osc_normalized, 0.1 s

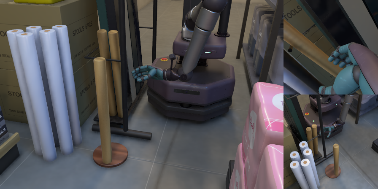R 386 -241 333, 54 -80 -26, -81 -58 10, 59, tips 15 10 124, 21 84 125, 4 84 125, -13 85 122, -27 87 109. Camera 1540 86 873, -85 -22 -47, -25 97 0

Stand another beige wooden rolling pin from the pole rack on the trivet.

[0.000, 0.000, 0.000, 0.000, 0.000, 0.000, -0.24, 0.000, 0.000, 0.000, 0.000, 0.000, 0.000, 0.000, 0.000, 0.000, 0.000, 0.000, 0.000, 0.000, 0.000, 0.000]
